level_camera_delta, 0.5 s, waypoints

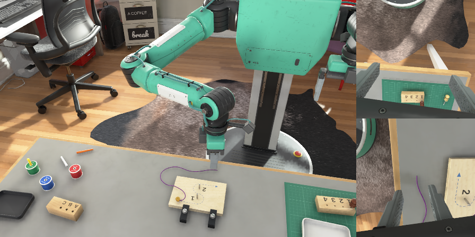R 82 660 623, -1 100 1, -6 1 -100, 40. L 435 493 681, 0 100 0, 95 0 -31, 110. Camera 1488, -2 63 78, 100 4 0

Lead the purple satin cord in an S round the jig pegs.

R500501502500500500500 L500500501500500500500
